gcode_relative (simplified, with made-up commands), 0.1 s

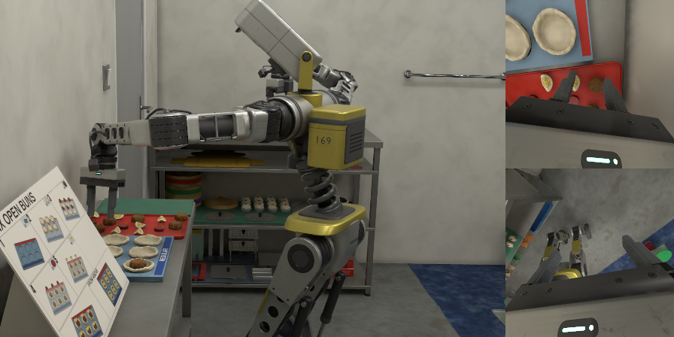R 275 -279 1135, 0 0 -100, -1 -100 0, 110. L 404 460 928, -4 15 -99, 97 23 -1, 49. Camera -813 1714 1429, 50 -84 -21, -86 -52 3

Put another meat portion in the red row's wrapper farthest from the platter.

T2 G91 G1 X8.2 Y-4.9 Z-0.2 A0.4 B0.1 C0.0 S49.0
